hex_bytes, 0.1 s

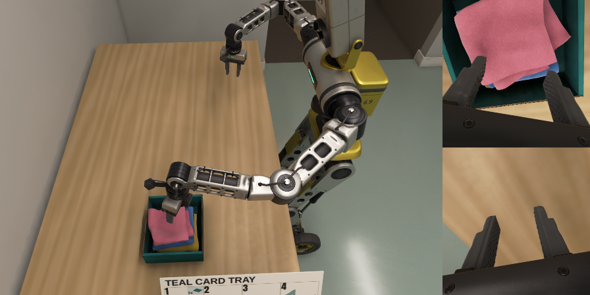R 54 996 1217, 1 100 0, -96 1 30, 40. L -151 970 497, -16 99 0, 34 6 94, 66. Base. Camera 1128, 0 79 61, 100 0 0

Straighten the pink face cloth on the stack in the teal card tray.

800800800800800800A3081A82480F7F87F88A8673800800800
